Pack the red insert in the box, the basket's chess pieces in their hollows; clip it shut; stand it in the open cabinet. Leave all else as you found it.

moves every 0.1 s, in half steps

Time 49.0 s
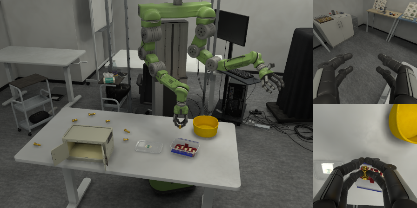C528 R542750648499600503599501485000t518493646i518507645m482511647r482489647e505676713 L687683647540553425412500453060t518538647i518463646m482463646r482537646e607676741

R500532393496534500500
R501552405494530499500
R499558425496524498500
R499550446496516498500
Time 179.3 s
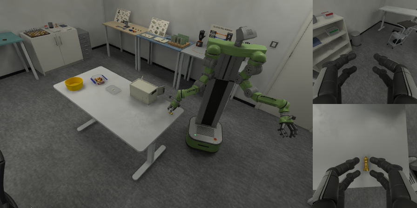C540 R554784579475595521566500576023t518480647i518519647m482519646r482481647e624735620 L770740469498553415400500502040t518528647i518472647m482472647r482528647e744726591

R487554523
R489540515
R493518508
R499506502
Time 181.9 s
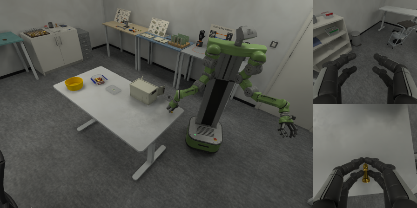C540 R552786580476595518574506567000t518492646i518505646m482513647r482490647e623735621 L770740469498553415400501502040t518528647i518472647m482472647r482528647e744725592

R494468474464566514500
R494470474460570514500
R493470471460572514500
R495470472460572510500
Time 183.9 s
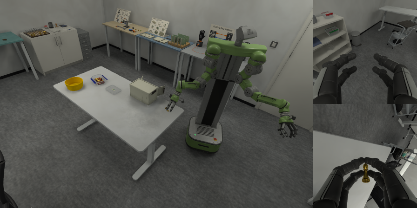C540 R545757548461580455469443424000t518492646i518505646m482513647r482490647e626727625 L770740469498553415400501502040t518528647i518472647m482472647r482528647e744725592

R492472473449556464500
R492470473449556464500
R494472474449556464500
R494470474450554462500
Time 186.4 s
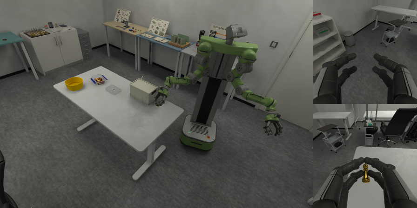C540 R513740549455553428416500554000t518492646i518505646m482513647r482490647e605724636 L738740473493553416400500509040t518528647i518472647m482472647r482528647e723725597

B491442475
B490437473
B490434472
B489431470
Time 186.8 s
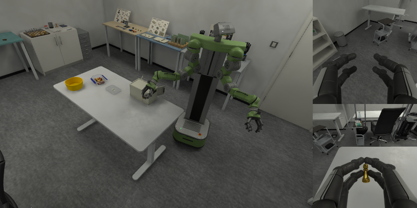C540 R483740574449553432420500560000t518492646i518505646m482513647r482490647e582724653 L701740481486553416401500517040t518528647i518472647m482472647r482528647e696725605

B489429469
B488428468
R501498503 B488427468
B488427469
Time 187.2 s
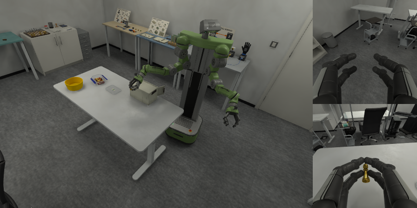C540 R454740602444553436425500566000t518492646i518505646m482513647r482490647e556724676 L664740492480553418403501525040t518528647i518472647m482472647r482528647e666725618

B489429470
B489432470
B490435471
B491438473
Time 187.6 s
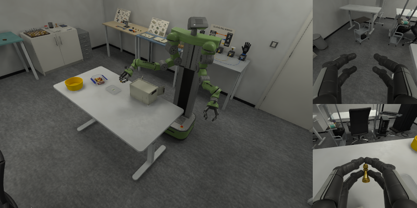C540 R422740639438553442432501573000t518492646i518505646m482513647r482490647e534724699 L620740509472553420406501534040t518528647i518472647m482472647r482528647e638725632

B492443476
B492449478
B493455481
B494462483
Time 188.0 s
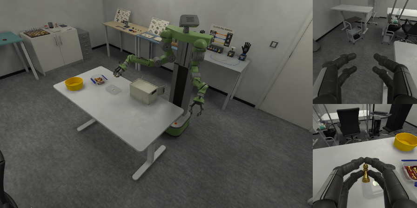C540 R403740664435553446436501577000t518492646i518505646m482513647r482490647e518724718 L594739522467553422408501539040t518528647i518472647m482472647r482528647e617725644

B495468486
B497476489
B498483493
B499491496
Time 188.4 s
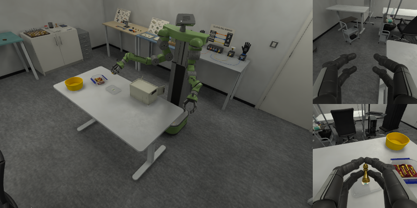C540 R396740675434553447438501579000t518492646i518505646m482513647r482490647e510724728 L582739528465553423409501542040t518528647i518472647m482472647r482528647e607725651

B499496500
B499495502
B499489504
B498482505
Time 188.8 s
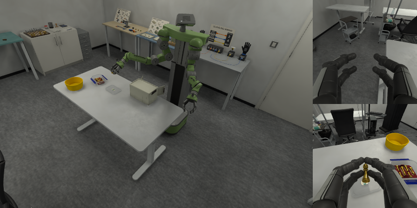C540 R395739675433553447438500578000t518492646i518505646m482513647r482490647e508724730 L582740529465553423409500541040t518528647i518472647m482472647r482528647e606725653

B497477507
B495471509
B495466511
B494460513
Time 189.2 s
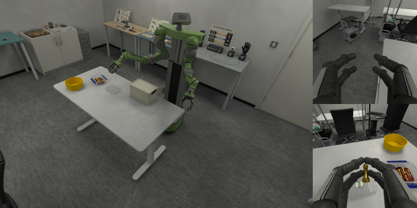C540 R387740680435553445436500577000t518492646i518505646m482513647r482490647e500724736 L578740540467553422408501539040t518528647i518472647m482472647r482528647e599725662

B494456514
B493451515
B493447516
B492442518
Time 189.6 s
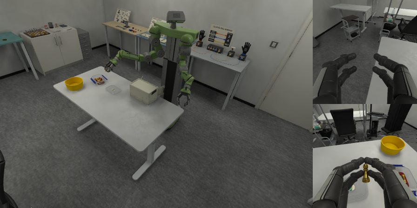C540 R374740686438553443433500574000t518492646i518505646m482513647r482490647e486724747 L571740554471553421406500535040t518528647i518472647m482472647r482528647e588725677

B492438520
B491436520
B491433521
B491431522
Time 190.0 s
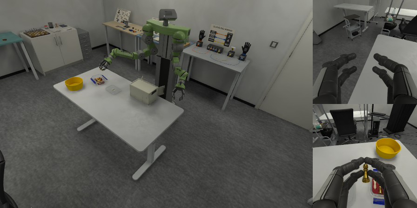C540 R360740693441553440429500570000t518492646i518505646m482513647r482490647e466724760 L563740571475553419405501530040t518528647i518472647m482472647r482528647e572725696

B491428523
B490427523
B490425523
B490424523
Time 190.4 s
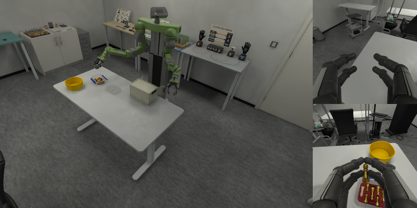C540 R338740700445553435424500565000t518492646i518505646m482513647r482490647e442724774 L550740594481553417403500523040t518528647i518472647m482472647r482528647e552725717

B490425523
B490426524
B491427524
B491427523
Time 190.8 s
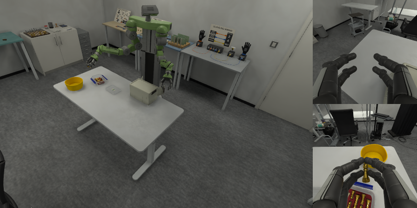C540 R318740706450553432420501560000t518492646i518505646m482513647r482490647e417724786 L537740614487553416401501516040t518528647i518472647m482472647r482528647e531725737

B491429522
B491431521
B491434520
B491437519
